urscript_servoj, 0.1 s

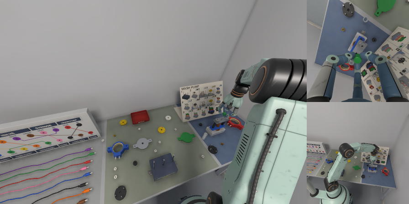R joints 50 26 87 6 64 -51, 343 -403 216, -1 1 -100, 100 -1 -1, 14, tips 0 -15 146, 12 7 146, -14 7 146. Torso joints 289. Base. Camera 52 183 700, 73 -24 -64, -32 -95 0
servoj([0.8683, 0.4463, 1.5141, 0.1005, 1.1149, -0.8957])
rq_move(231)
set_thumb([0.000, -0.015, 0.146])
set_index([0.012, 0.007, 0.146])
set_middle([-0.014, 0.007, 0.146])
set_torso([0.289])
set_base([0.000, 0.000, 0.0000])

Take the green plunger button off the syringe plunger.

servoj([0.8285, 0.3837, 1.7081, 0.1054, 0.9832, -0.8699])
rq_move(255)
set_thumb([0.000, -0.007, 0.142])
set_index([0.001, 0.002, 0.140])
set_middle([-0.004, 0.000, 0.140])
